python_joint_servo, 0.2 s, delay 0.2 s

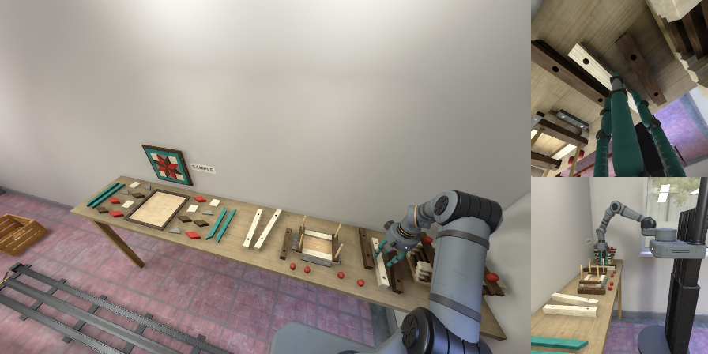R joints 49 -34 55 93 -10 37 -25, 555 -230 60, 0 0 -100, 1 -100 0, 52. Torso joints 874. Base. Camera 22 192 868, 74 21 -64, 27 -96 0
arm.servo_j([0.861, -0.588, 0.966, 1.623, -0.170, 0.641, -0.442])
arm.gripper.move(0.052)
torso.move(0.874)
base.move(0.000, 0.000, 0.000)

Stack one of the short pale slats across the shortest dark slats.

arm.servo_j([0.856, -0.581, 1.033, 1.604, -0.156, 0.587, -0.428])
arm.gripper.move(0.012)
